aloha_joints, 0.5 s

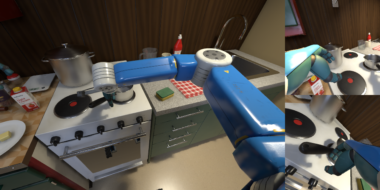R joints 91 35 -75 106 -122 87 -89, 547 50 77, -1 -1 -100, 100 0 -1, 33, tips 15 23 124, 21 70 125, 4 71 125. L joints 14 79 16 97 109 -60 12, 558 390 242, 22 -60 -77, -95 6 -32, 51, tips 15 -14 124, 21 -80 125, 4 -80 125. Torso joints 570. Base. Head -12 41. Camera 136 -15 457, 74 -16 -66, -21 -98 0
[0.239, 1.382, 0.278, 1.696, 1.910, -1.050, 0.212, 0.54, 0.015, -0.014, 0.124, 0.021, -0.080, 0.125, 0.004, -0.080, 0.125, 1.582, 0.619, -1.317, 1.853, -2.123, 1.514, -1.558, 0.34, 0.015, 0.023, 0.124, 0.021, 0.070, 0.125, 0.004, 0.071, 0.125, 0.570, 0.000, 0.000, 0.000, -0.209, 0.716]

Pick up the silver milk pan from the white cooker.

[0.237, 1.383, 0.280, 1.701, 1.909, -1.049, 0.216, 0.54, 0.015, -0.013, 0.124, 0.021, -0.081, 0.125, 0.004, -0.080, 0.125, 1.663, 0.568, -1.271, 1.723, -2.049, 1.529, -1.634, 0.34, 0.015, 0.023, 0.124, 0.021, 0.071, 0.126, 0.004, 0.071, 0.125, 0.570, 0.000, 0.000, 0.000, -0.207, 0.717]
